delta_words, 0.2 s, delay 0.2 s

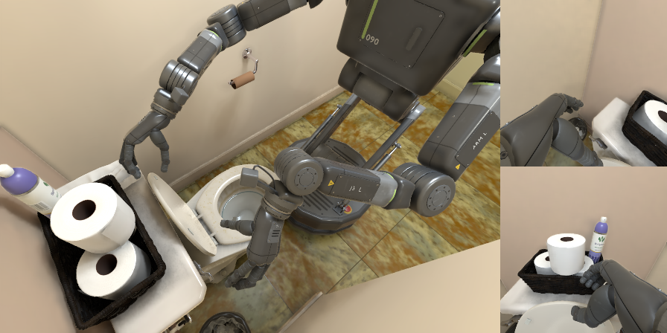R -226 514 307, 9 80 -59, -92 -16 -36, 45, tips 15 17 124, 21 77 125, 4 77 125, -12 78 122, -28 80 109. L -31 523 119, -67 74 -1, -17 -14 98, 96, tips 15 12 123, 21 -106 124, 4 -106 125, -13 -107 122, -28 -104 102. Camera 1350, 2 85 53, 100 -3 0

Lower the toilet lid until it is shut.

R left 22 down 87 away 14 tipaway 5 ccw 4 tipleft 7 open 1t499500500i500500500m500499500r500499500l500500500 L left 21 down 60 near 17 tipnear 2 ccw 1 tipright 9
